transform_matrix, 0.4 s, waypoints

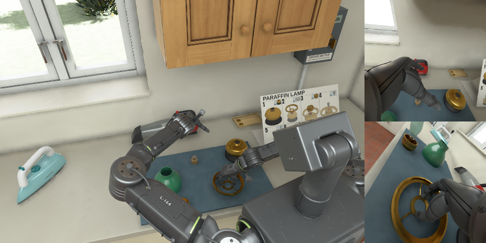R 471 -69 27, 0 0 -100, 64 77 0, 35, tips 12 12 105, 20 58 105, 6 62 105, -8 34 51, -18 33 46. L 601 -8 308, 3 -71 -71, -100 -4 0, 60, tips 13 11 103, 13 -88 104, 6 -36 63, -8 -33 56, -18 -33 50. Base. Camera -164 398 1030, 71 -30 -63, -42 -90 -5
right matrix: -0.772 0.636 0.002 0.471 0.636 0.772 0.001 -0.069 0.000 0.002 -1.000 0.027; gripper: 0.035; thumb: 0.012 0.012 0.105; index: 0.020 0.058 0.105; middle: 0.006 0.062 0.105; ring: -0.008 0.034 0.051; little: -0.018 0.033 0.046
left matrix: 0.026 -0.999 0.025 0.601 -0.705 -0.037 -0.708 -0.008 0.708 0.001 -0.706 0.308; gripper: 0.060; thumb: 0.013 0.011 0.103; index: 0.013 -0.088 0.104; middle: 0.006 -0.036 0.063; ring: -0.008 -0.033 0.056; little: -0.018 -0.033 0.050
base: 0.000 0.000 0.000

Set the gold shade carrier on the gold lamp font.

right matrix: -0.755 0.655 0.000 0.476 0.655 0.755 0.002 -0.074 0.001 0.001 -1.000 0.053; gripper: 0.020; thumb: 0.014 0.030 0.101; index: 0.019 0.050 0.103; middle: 0.005 0.056 0.103; ring: -0.008 0.035 0.047; little: -0.018 0.035 0.043
left matrix: 0.027 -0.999 0.025 0.601 -0.706 -0.036 -0.707 -0.008 0.708 0.002 -0.706 0.308; thumb: 0.013 0.010 0.103; index: 0.013 -0.089 0.104; middle: 0.006 -0.036 0.062; ring: -0.008 -0.034 0.056
